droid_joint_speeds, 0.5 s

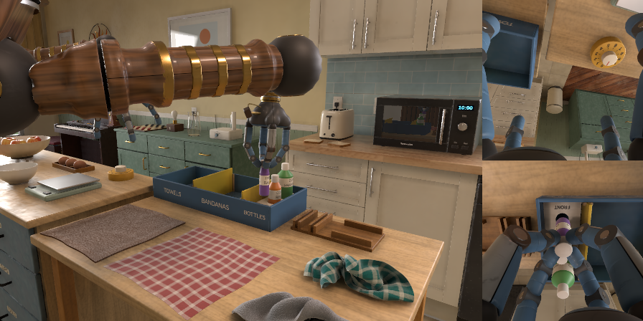R joints 31 94 -89 74 98 -97 -2, 784 -183 195, -13 -1 -99, 69 71 -10, 18, tips 0 -18 179, 20 0 179, 0 20 179, -18 1 178. L joints 63 94 -78 113 85 -93 20, 680 351 269, 25 7 -97, -84 50 -18, 195, tips 0 110 179, 110 0 179, 0 -110 179, -110 0 179. Torso joints 313. Base. Camera -69 -758 437, 77 60 -23, 62 -79 0

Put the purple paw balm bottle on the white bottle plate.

[0.00, -0.05, -0.02, 0.00, -0.05, 0.03, 0.00, 0.98, 0.000, 0.000, 0.000, 0.000, 0.000, 0.000, 0.000, 0.000, 0.000, 0.000, 0.000, 0.000, 0.00, 0.00, 0.00, 0.00, 0.00, 0.00, 0.00, 0.00, 0.000, 0.000, 0.000, 0.000, 0.000, 0.000, 0.000, 0.000, 0.000, 0.000, 0.000, 0.000, -0.001, 0.000, 0.000, 0.000]
